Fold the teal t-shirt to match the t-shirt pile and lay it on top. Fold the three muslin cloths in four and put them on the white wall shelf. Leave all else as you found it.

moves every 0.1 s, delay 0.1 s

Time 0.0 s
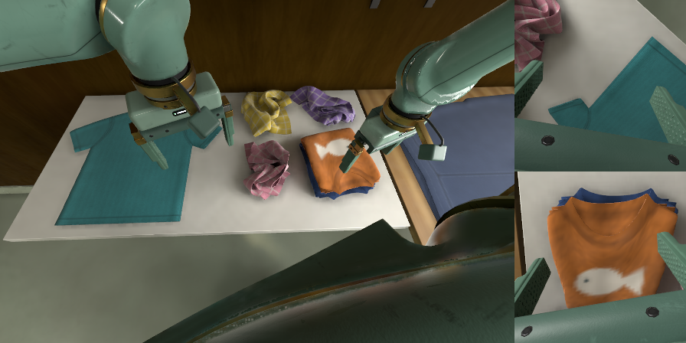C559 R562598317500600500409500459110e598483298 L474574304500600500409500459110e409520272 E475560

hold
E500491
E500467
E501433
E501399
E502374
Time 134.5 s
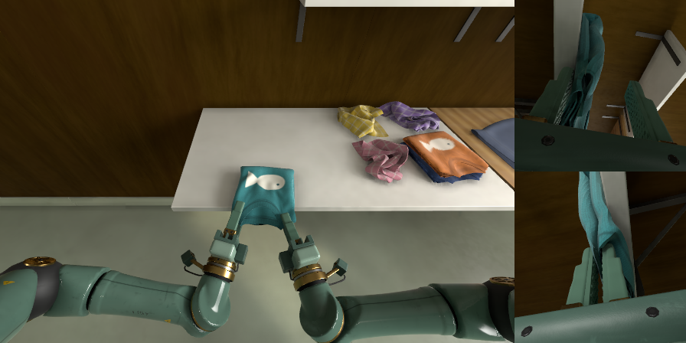C548 R517613317474500597500600500007e601594263 L491610320527490596500401489051e407593271 E500548

hold
hold
L500499500500500500493
L500501500499500500500
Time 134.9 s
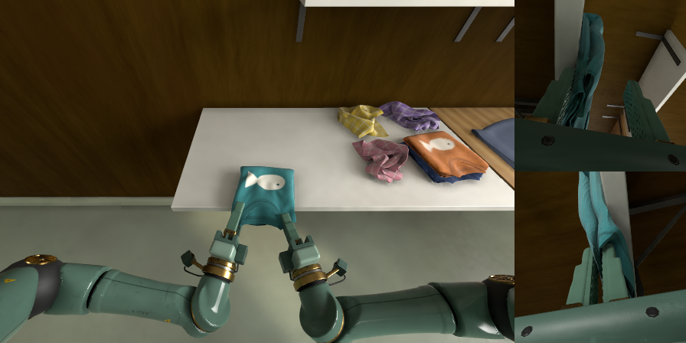C548 R517613317474500597500600500007e601593264 L491610320527490596500401489044e408593271 E500548

L500503501498500500486
L500505501496500500500
L500506501495500500485
L500507501495500500500
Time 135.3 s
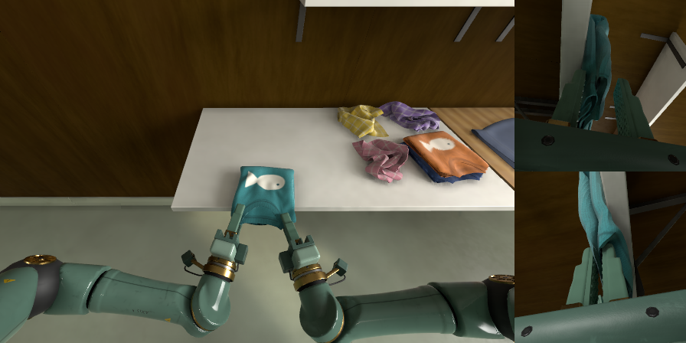C548 R517613317474500597500600500007e601593264 L491612320527494596500400494015e407593271 E500548

L500508501496500500492
L499506500497500500492
L500504499497500500500
L500502499
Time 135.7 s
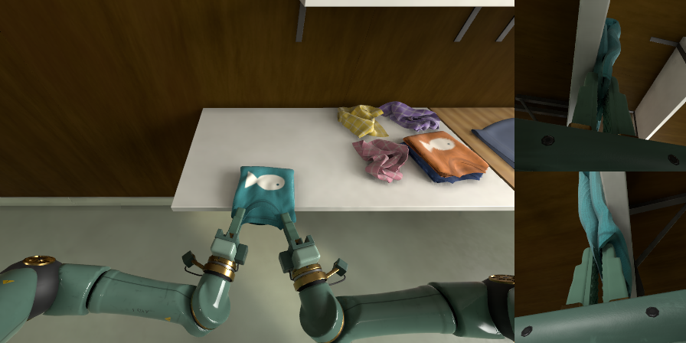C548 R517613317474500597500600500007e601593264 L491615321527499596500400499008e407593271 E500548

hold
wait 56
R500498499 L500498500
R500497500499501500500 L500496500
R500495500 L500493501499501500500
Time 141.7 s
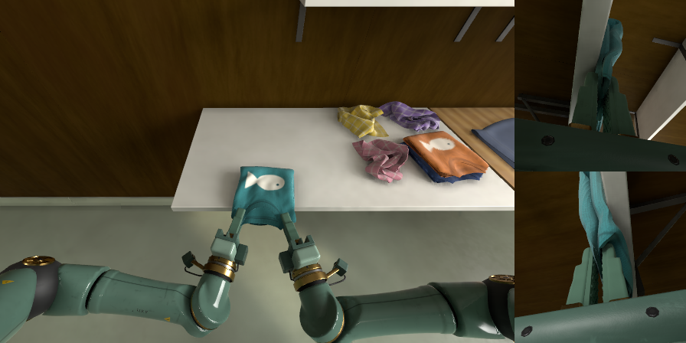C548 R517612317475500597500600500007e601593264 L491614321527500596500400500008e407593271 E500548

R500494500499500500500 L500490501
R500492501499500500500 L500488501498500500500
R500491501498500501500 L500488501
R500490502 L500487501498500501500e498493505
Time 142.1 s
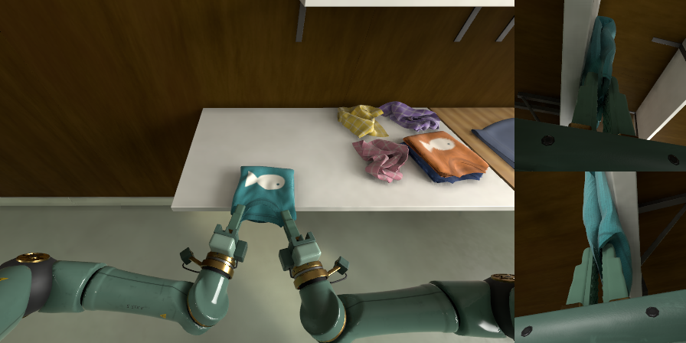C548 R517609317475502597500600498007e602593264 L491610321527502596500400502008e406591272 E500548

R500490502498500500500 L500487502e498493506
R500489504 L500486504498500500500e498493505
R500487505498500500500 L500486505e498494505
R500485507498500500500 L500484507498500500500
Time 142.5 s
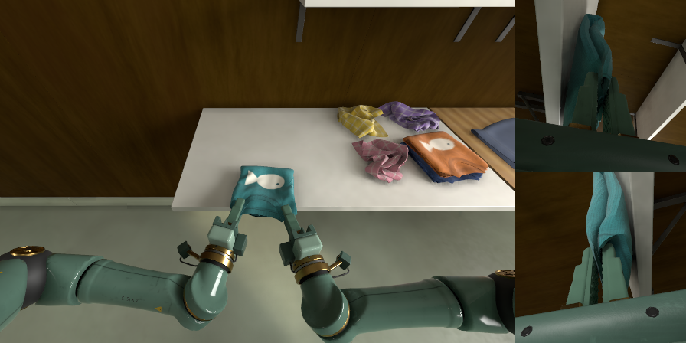C548 R517605319475505597500600495007e602591266 L491605323527505596500400505008e405588274 E500548

R500484508497500500500 L500483509497500500500
R500482510 L500482511497500500500
R500481511498500500500 L500481511497500500500
R500480512498500500500e500490511 L500481512
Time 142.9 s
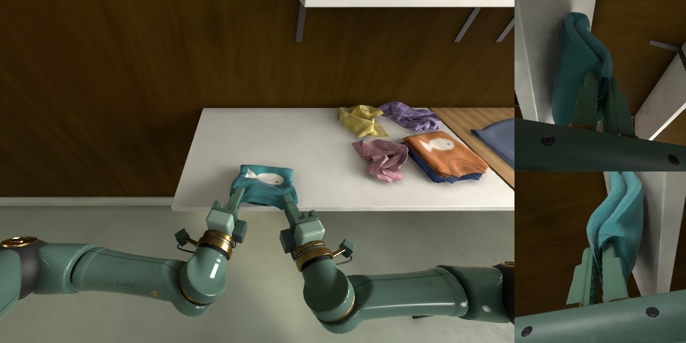C548 R517598323475508596500600491007e603588268 L491598327528509596501400509008e404585277 E500548

R500479512497500500500e500490512 L500480512498499500500
R500480511497501500500e500490511 L500480511497499500500
R500479510498500500500e500491509 L500480510497500500500
R500479509498500500500e500492508 L500480509498500500500
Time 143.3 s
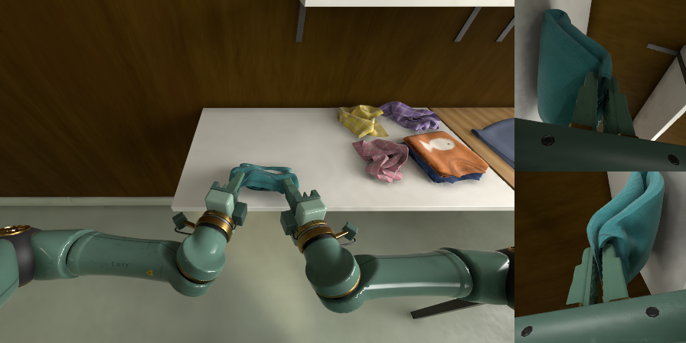C548 R517590328475512596500599488007e603584273 L491590332527512595501401513008e403581280 E500548

R500479507498500500500e500493508 L500479507498500500500
R500479506498500500500e499492508 L500479506498500500500
R500478505498500500500e498492508 L500478506498500500500
R500478505498500500500e498492508 L500478505498500499500
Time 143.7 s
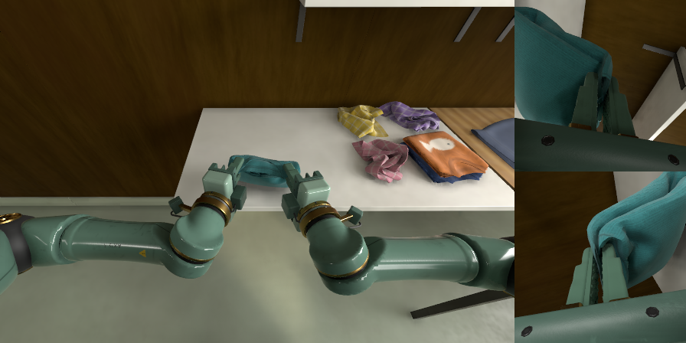C548 R517581331475515596500599484007e603581276 L491581335527515595501401515008e403577283 E500548

R500478505498500500500e497493509 L500478505498500499500
R500477504e497492509 L500478504498500500500
R500477504498501500500 L500477504498500500500
R501476504 L500476503498500500500e503487509
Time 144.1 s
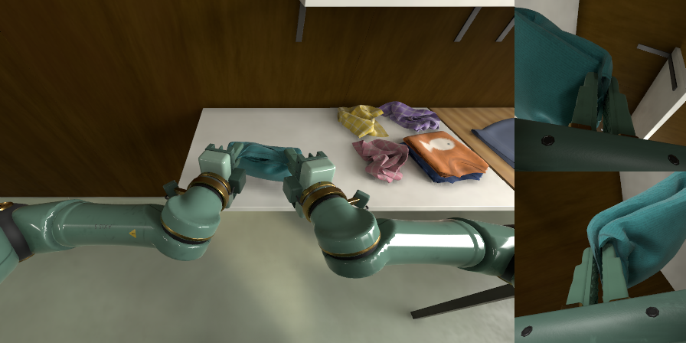C548 R517572332475518595500598481007e601578280 L491572337528518594500402518008e404573286 E500548

R500477503498500500500 L500476503498500500500e504487509
R500481502 L501480502e504490507
R500485501499500500500 L500485501499500500500
R500492500 L500492500
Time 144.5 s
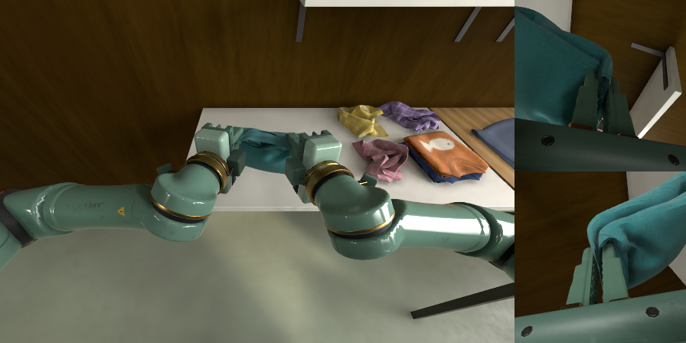C548 R517564334475520595500598479007e600575283 L491564337528520594501402520008e405569289 E500548

hold
hold
hold
hold
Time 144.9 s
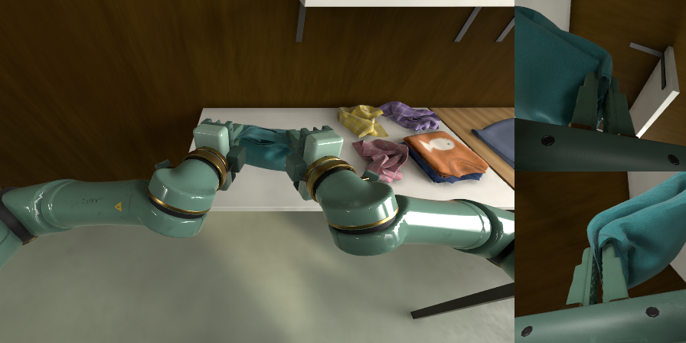C548 R517563334475520595500598479007e600575283 L491563338528520594501402521008e405568289 E500548

hold
hold
hold
hold
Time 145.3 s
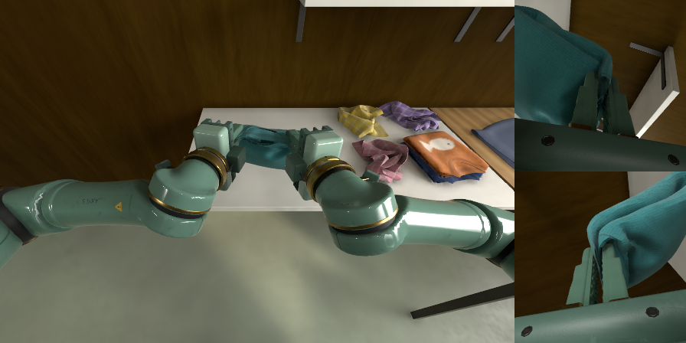C548 R517563334475520595500598479007e600575283 L491564338528520594501402521008e405568289 E500548

hold
hold
hold
hold
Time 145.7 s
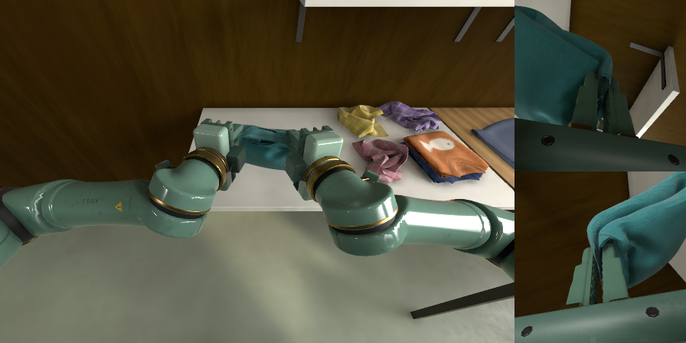C548 R517563334475520595500598479007e600575283 L491564338528520594501402521008e405568289 E500548

hold
hold
hold
hold
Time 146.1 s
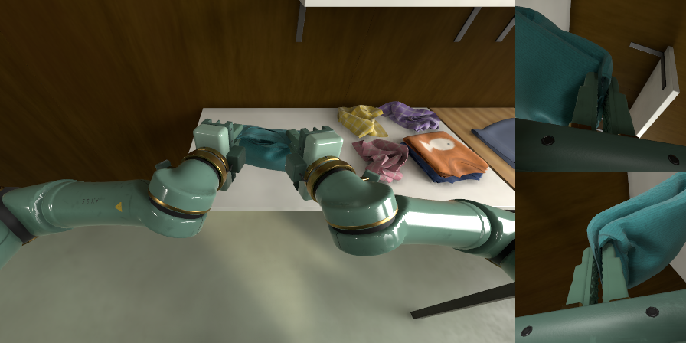C548 R517563334475520595500598479007e600575283 L491564338528520594501402521008e405568289 E500548

hold
hold
hold
hold
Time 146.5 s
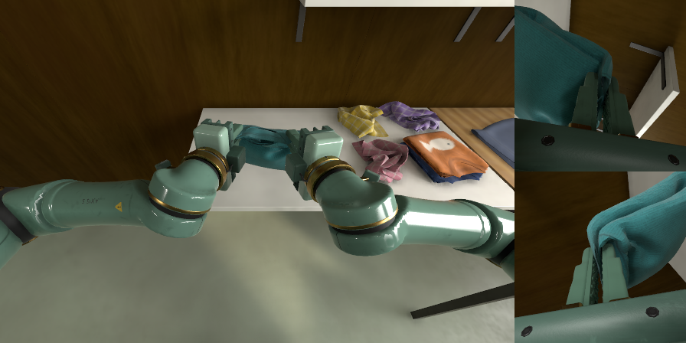C548 R517563334475520595500598479007e600575283 L491564338528520594501402521008e405568289 E500548

hold
hold
R500495499e496510493 L500495499e505513493
R500487498e487522480 L500487498e512528480
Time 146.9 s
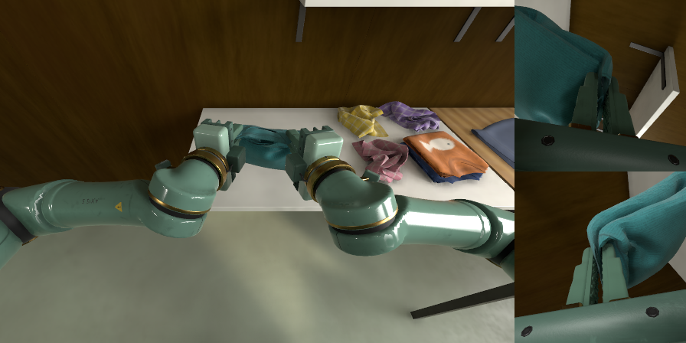C548 R517563334475520595500598479007e599576282 L491563338528520594501402521008e406570288 E500548

R499480498501500500500e480525471 L500480498e519531470
R500478498e477519468 L500479498e522525467
R500483500e477516470 L500484499e523521469
R500492501e477519474 L500493501e523523473
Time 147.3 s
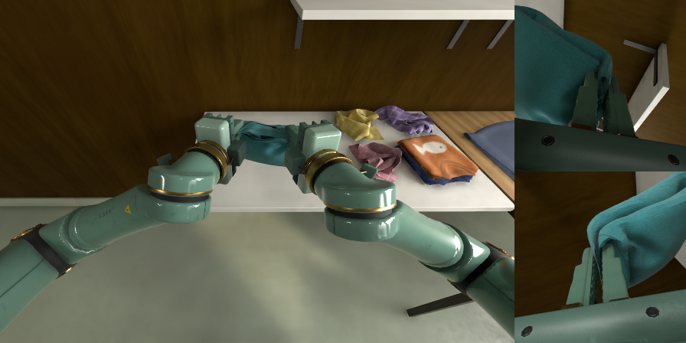C548 R517563338475520595500598479007e590592275 L491563342528520594501402521008e414589281 E500548

Re483517484 L500499501e518519482
L500501500500500500500
R501499500
hold
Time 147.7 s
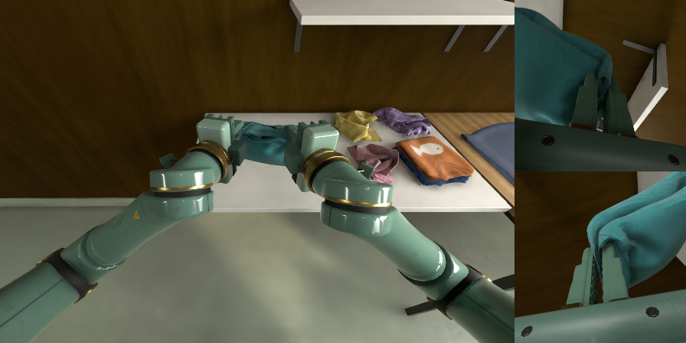C548 R517564338475520595500598479007e586598271 L491564342528520594501402521008e418595276 E500548

hold
hold
B500496500
B500490500
B501483500
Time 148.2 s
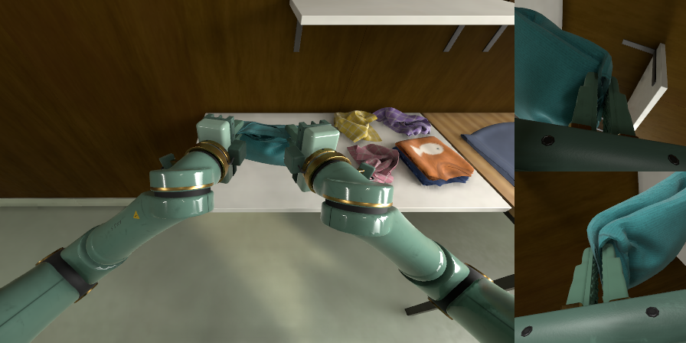C548 R517564338475520595500598480007e587597271 L491564342528520594500402521008e420595276 E500548

B501476499
B501470499
B501464500
B502458500
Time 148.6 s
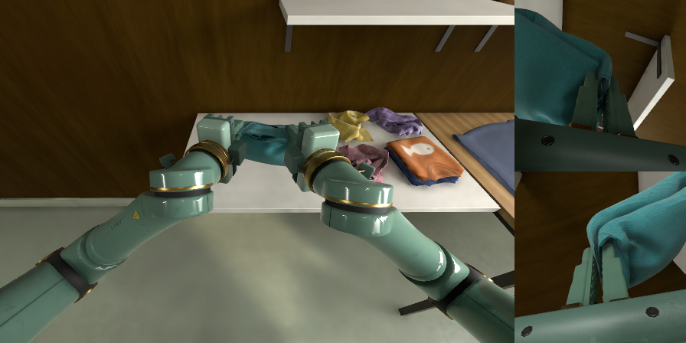C548 R517564338475520595500598480007e588597271 L491564342528520594501402521008e421595276 E500548

B502452499
B502447499
B502442499
B502439499
